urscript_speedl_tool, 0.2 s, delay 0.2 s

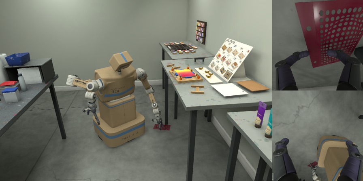R -418 874 1450, -8 99 11, -65 -14 75, 126, tips 0 -87 138, 0 87 138. L 225 1378 1987, 25 97 -7, 27 0 96, 45, tips 0 32 130, 0 -30 130. Base. Camera 1412, -2 40 92, 100 6 0

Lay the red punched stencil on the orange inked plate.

speedl(in_tool([0.000, 0.000, 0.000, 0.00, 0.00, 0.00]), a=5) # right
rq_move(0) # right
set_thumb([0.000, 0.000, 0.000]) # right
set_index([0.000, 0.000, 0.000]) # right
speedl(in_tool([-0.005, 0.003, -0.013, 0.04, 0.00, -0.05]), a=5) # left
rq_move(194) # left
set_thumb([0.000, 0.000, 0.000]) # left
set_index([0.000, -0.006, 0.002]) # left
set_base([0.000, 0.000, 0.00])
